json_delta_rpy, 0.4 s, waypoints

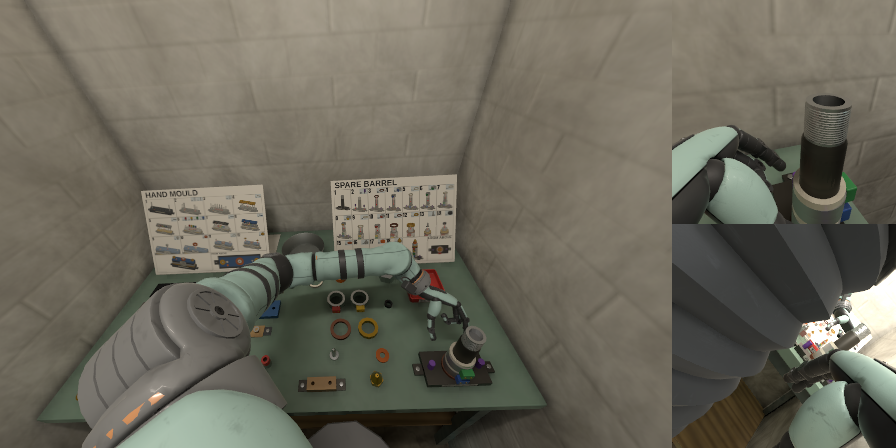R 155 -176 12, 24 27 -93, 51 78 36, 81, tips 13 -10 103, 18 89 104, 3 90 105. L 430 74 104, -45 -54 -71, -75 66 -2, 42, tips 13 -2 105, 13 -77 105, 5 -36 62. Base. Head 45 36. Camera 91 61 638, 53 57 -63, 70 -71 -5

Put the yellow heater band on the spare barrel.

{"right": {"position": {"x": -0.5, "y": 0.9, "z": 0.3}, "thumb": {"thumb_x": -0.1, "thumb_y": 0.1, "thumb_z": 0.0}}, "left": {"position": {"x": -4.1, "y": 147.5, "z": -11.4}, "rotation": {"roll": 0.4, "pitch": 0.8, "yaw": 18.2}, "thumb": {"thumb_x": 0.0, "thumb_y": -0.1, "thumb_z": 0.0}, "index": {"index_x": 0.1, "index_y": -0.3, "index_z": 0.0}, "middle": {"middle_x": 0.0, "middle_y": 0.2, "middle_z": -0.5}}, "head": {"pan": -0.1, "tilt": 0.0}}
